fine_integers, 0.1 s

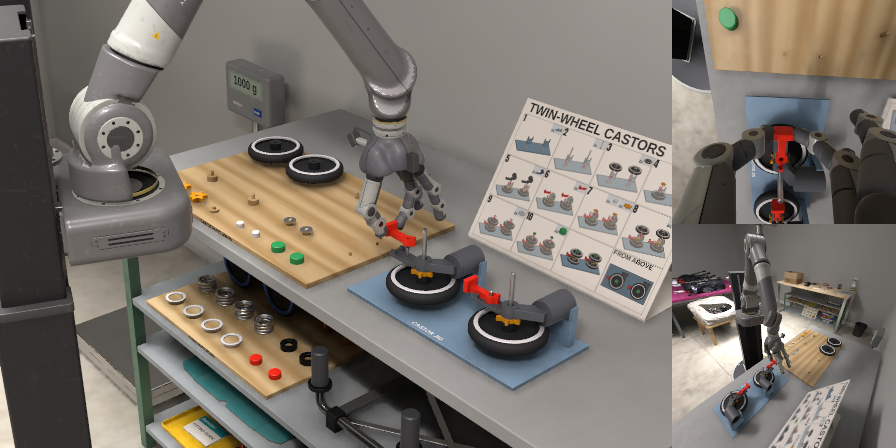R 530 -14 126, 4 1 -100, 93 36 5, 22, tips 0 -24 175, 30 95 176, 0 21 178, -30 94 176. Base. Camera -78 -1482 907, 29 85 -44, 95 -32 0
53036,-1372,12618,17672,25634,557,2216,0,-2443,17532,3034,9482,17637,0,2103,17757,-3034,9403,17599,0,0,0

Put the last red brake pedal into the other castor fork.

53071,-1310,11669,17773,25638,407,768,0,-1201,17074,3034,9484,17561,0,182,17000,-3034,9412,17591,0,0,2
